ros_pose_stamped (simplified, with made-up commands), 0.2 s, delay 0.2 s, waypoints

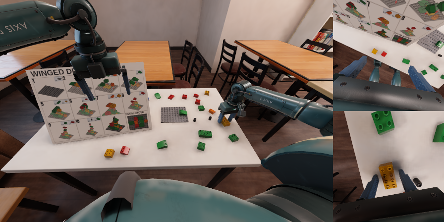R 434 -463 18, 0 0 -100, 9 100 0, 54. L 476 69 277, 0 0 -100, 0 -100 0, 110. Base. Head -16 44. Camera 108 -23 504, 70 -21 -69, -28 -96 0
right_pose: {position: {x: 0.4336, y: -0.4632, z: 0.0178}, orientation: {x: -0.045, y: -0.999, z: 0.001, w: 0.001}}
right_gripper: {position: 0.0539}
left_pose: {position: {x: 0.4756, y: 0.0690, z: 0.2767}, orientation: {x: 1.000, y: 0.000, z: 0.000, w: 0.000}}
left_gripper: {position: 0.1100}
base: {forward: 0.0000, left: 0.0000, turn_left: 0.000}
head: {pan: -0.287, tilt: 0.760}

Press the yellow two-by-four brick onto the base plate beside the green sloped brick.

right_pose: {position: {x: 0.4328, y: -0.4640, z: 0.0174}, orientation: {x: -0.046, y: -0.999, z: -0.003, w: -0.001}}
right_gripper: {position: 0.0153}
base: {forward: -0.0005, left: 0.0003, turn_left: 0.000}
